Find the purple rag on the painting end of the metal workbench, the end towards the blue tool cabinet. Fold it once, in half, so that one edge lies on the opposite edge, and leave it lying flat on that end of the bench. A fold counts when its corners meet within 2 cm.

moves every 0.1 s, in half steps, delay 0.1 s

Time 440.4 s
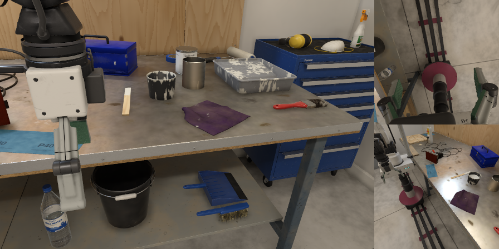C528 R464560325500600500526500403126e366426309

hold
B504500500
B514500500
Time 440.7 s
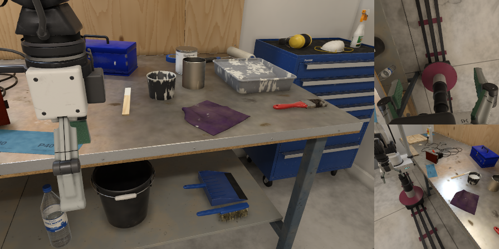C528 R464560325500600500526500403126e366426309

B527500500
B540500500
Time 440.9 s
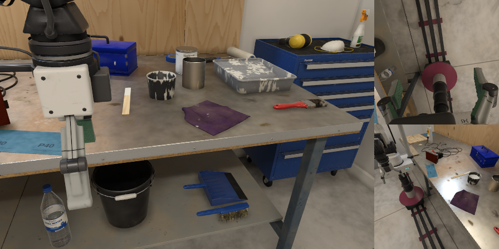C528 R469560327500600500526500403126e371426310

B550500500
B557500500
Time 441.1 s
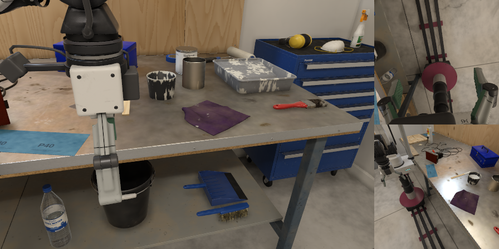C528 R480560330500600500526500403126e382426313

B561500500
B561500500
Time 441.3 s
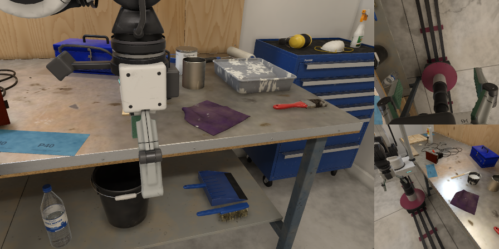C528 R493560333500600500526500403126e395426317

B558500500
B551500500
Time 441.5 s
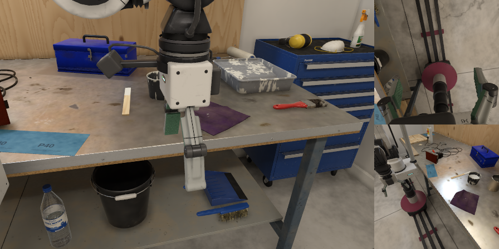C528 R506560337500600500526500403126e408426320

B542500500
B530500500
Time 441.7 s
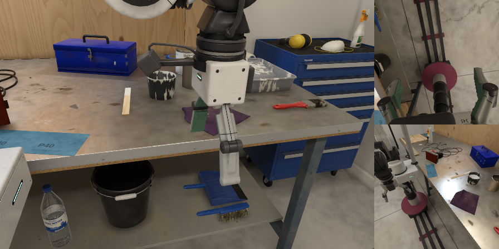C528 R515560339500600500526500403126e417426323

B517500500
hold
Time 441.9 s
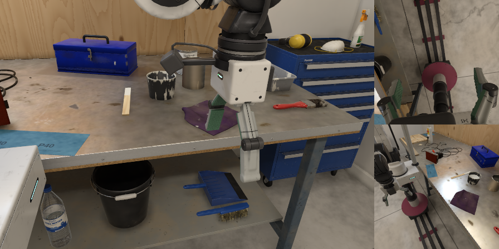C528 R520560340500600500526500403126e421426324

hold
hold
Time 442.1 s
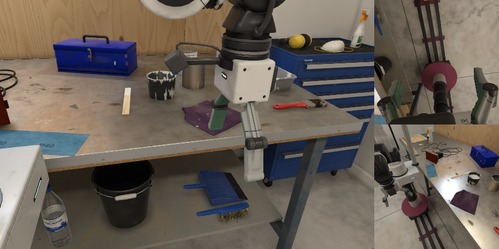C528 R519560340500600500526500403126e421426324

hold
hold
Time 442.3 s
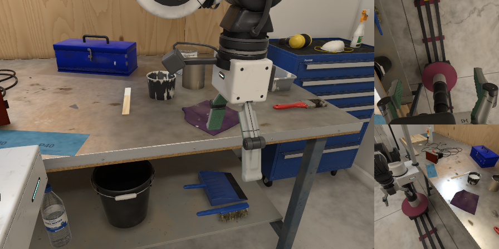C528 R519560340500600500526500403126e421426324

hold
R497500528500506500460
R494500560500510500460
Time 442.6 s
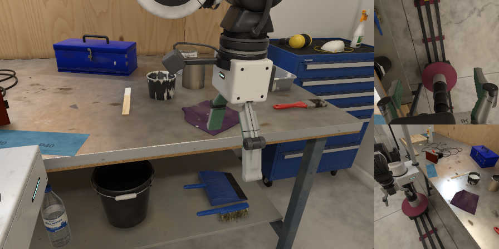C528 R519560340500600500526500403126e421426324

R488502596500516500460
R486504618500520500460
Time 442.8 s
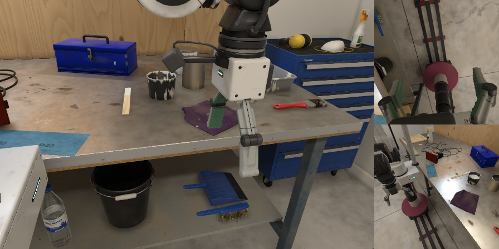C528 R519560346500600500523500403113e422426325

R485508632500524500460
R483510638502524501460
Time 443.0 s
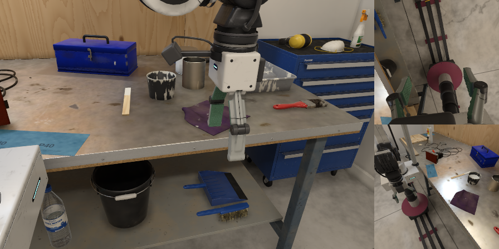C528 R518560356500600499517499401086e423427327

R482512639502526501460
R482514639502526501500
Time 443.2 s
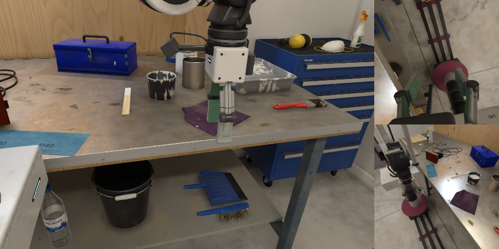C528 R516561367500600499510499400057e425427330

R482518639503526499500
R484520640503524499500
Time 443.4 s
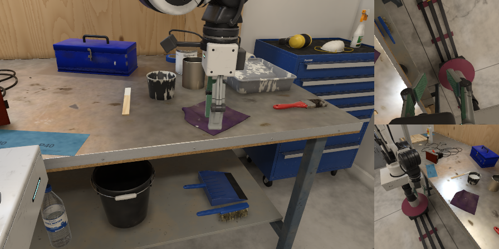C528 R515562379500600499502499400039e428428334

R485524639503524499500
R483526638502524501500
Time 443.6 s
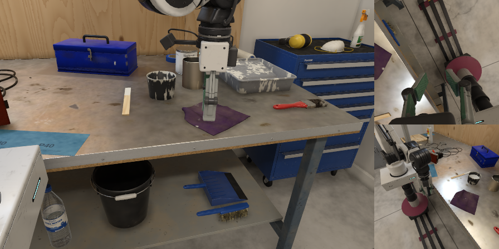C528 R513564391500600499495499400039e431430339

R483530638502526501500
R484532636502526501500
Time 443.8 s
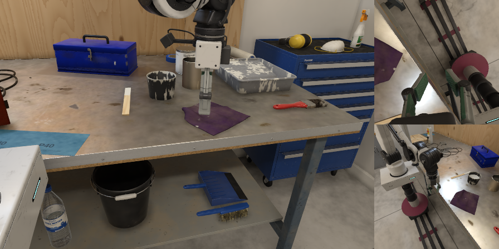C528 R512566402500600499488499401039e435432345

R484536636502524501500
R484540633502524501500
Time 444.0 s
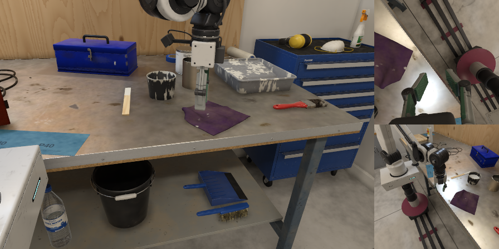C528 R511569414500600499480499402039e438434351

R484544633501524498500
R483544630501524498500
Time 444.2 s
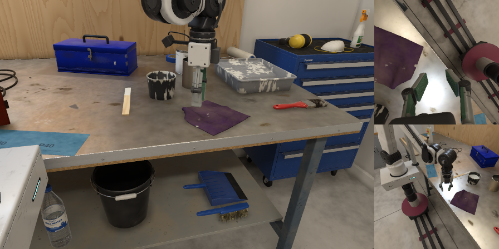C528 R510572425500600499474499404039e441438358

R486542618503522499500
R488538600502520501500
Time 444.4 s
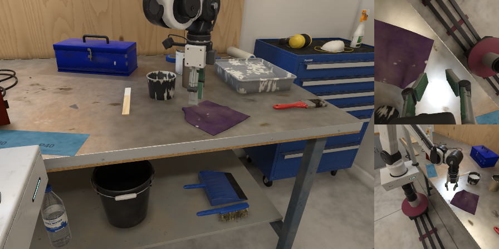C528 R508576436500600499467499406039e443441365

R492526566
hold
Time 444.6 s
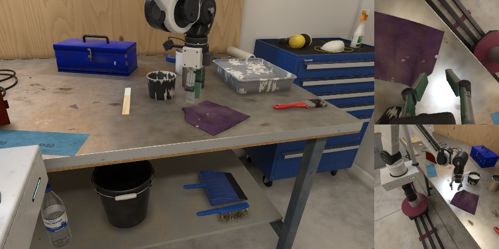C528 R507579444500600500462500408039e445444370

R498504511
hold
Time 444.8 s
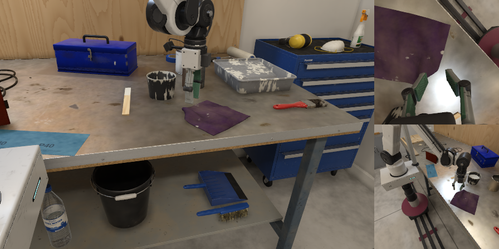C528 R507580446500600500460499408039e445445371

hold
hold
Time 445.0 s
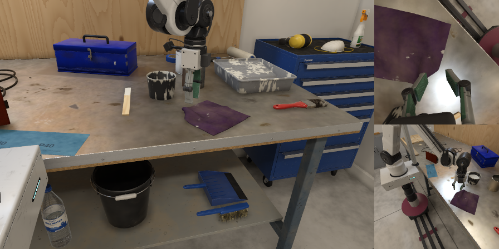C528 R507580446500600500460500408039e445445371

R507522493500514500500
R514546485500530500500
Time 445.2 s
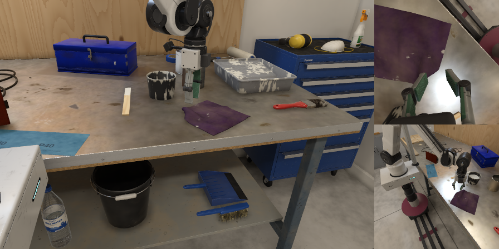C528 R507580446500600500460500408039e446445371

R519574481500546500500
R519586481500554500500
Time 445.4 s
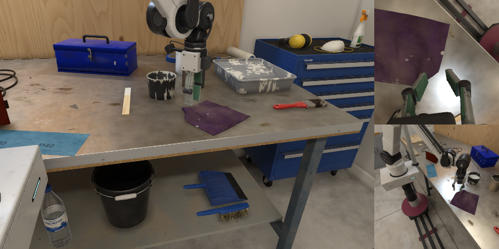C528 R508585445500600500451500413039e448447373

R513580487500544500500
R507562493500530500500
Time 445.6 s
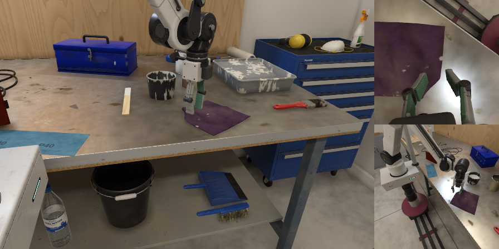C528 R510592443500600500438500421039e452451375

R502544497
R499532497
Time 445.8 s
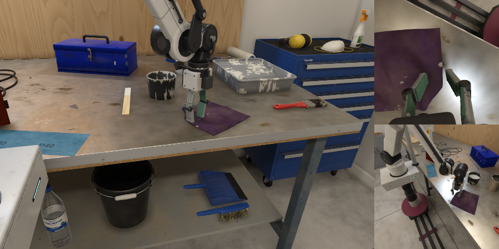C528 R510597443500600500432500426039e454453377

hold
R500510500
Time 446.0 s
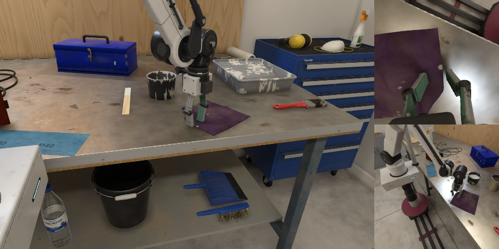C528 R510600443500600500431500427039e454454378

hold
hold
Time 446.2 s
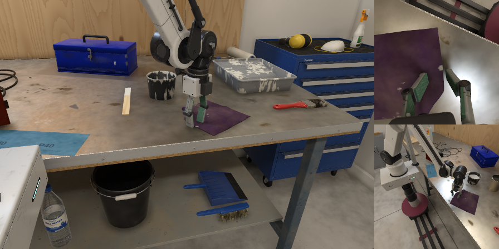C528 R510600443500600501431501427038e454454378

R498506499499500502497
R498504499499500502509
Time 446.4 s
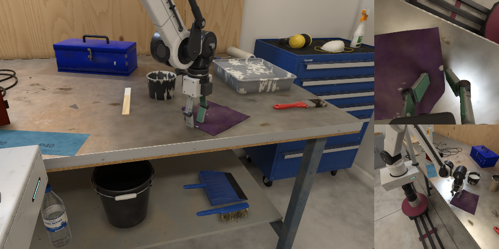C528 R510600443500600501431501427037e454454378

hold
R500504500
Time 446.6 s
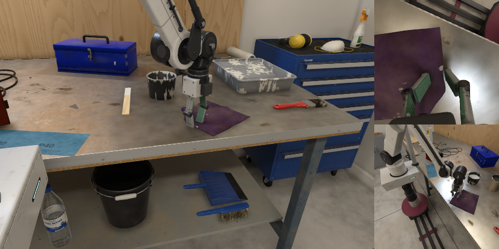C528 R510600443500600501431501428036e454454378

hold
hold
R500504500498500499490
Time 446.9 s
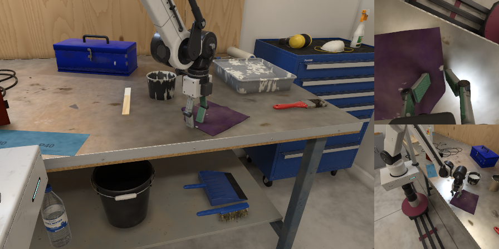C528 R510600443500600501431500428036e454454378

R500504500498500499490
R500504500500500500490
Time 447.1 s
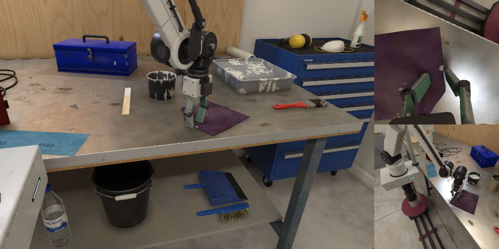C528 R510600443500600500431500428030e454454378

R500504500500498500490
R500504500500498500490
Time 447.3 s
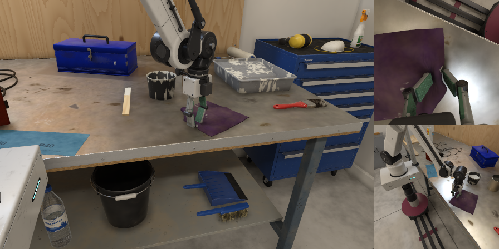C528 R510600443500600500431500428025e454454378

R500504500499500502490
R500502500499500502490
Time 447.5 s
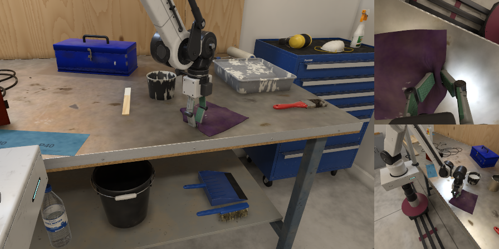C528 R510600443500600500431501427018e454454378

R500502500499500502490
R500502500500500500493
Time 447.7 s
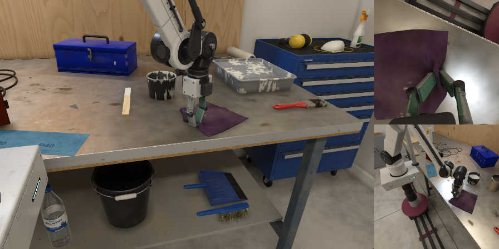C528 R510600443500600500431500428010e454454378

R500504500500500500495
hold
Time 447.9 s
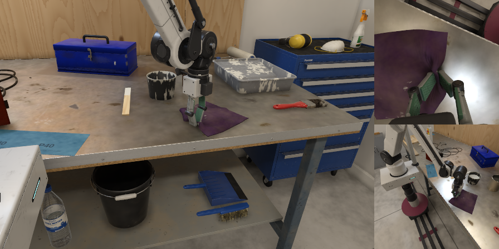C528 R510600443500600500431500428006e454454378

hold
hold
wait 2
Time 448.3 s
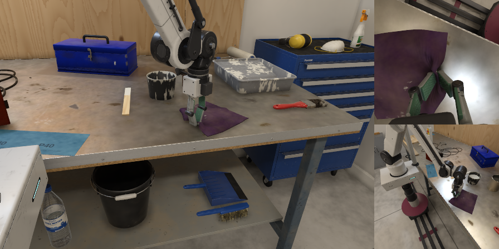C528 R510600443500600500431500428006e454454378

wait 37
R504484505
R508462510
R520444521500498500490
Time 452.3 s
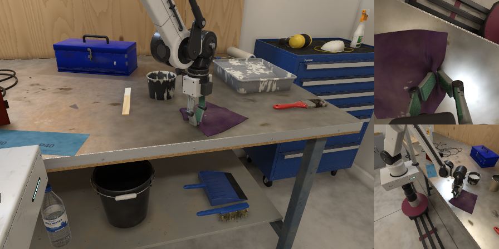C528 R511599443500600500431500428006e454453377

R531436531
R542442542
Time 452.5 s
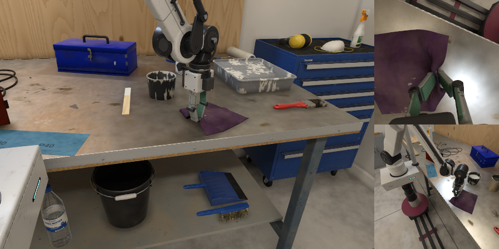C528 R512594445500600500431500427005e453452376

R551454550500500500500
R557470556
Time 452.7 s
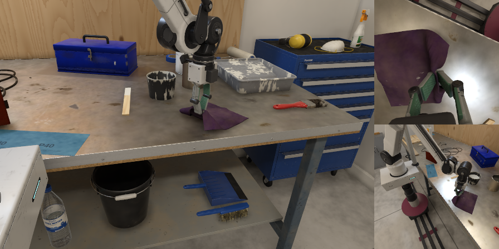C528 R516589448500600500431500427005e453452376

R559486560
R559502560
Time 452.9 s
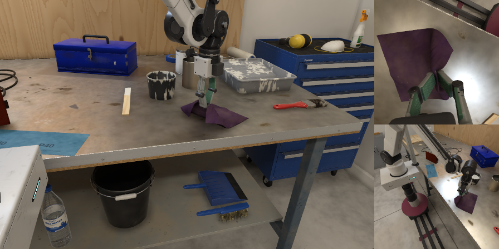C528 R521586453499600500431499427005e455455378

R560518558
R555536552
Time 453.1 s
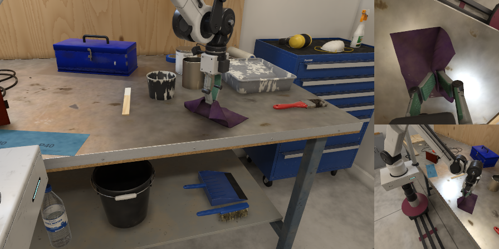C528 R526587458499600500431499427005e458459381

R545550544
R531550531
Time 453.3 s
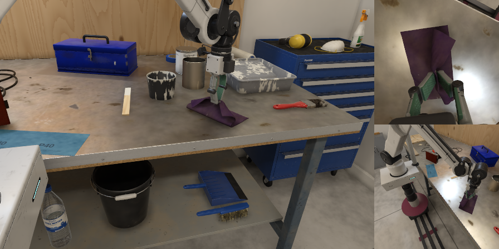C528 R530590462499600500431499427005e461464385

R517544518
R507530507
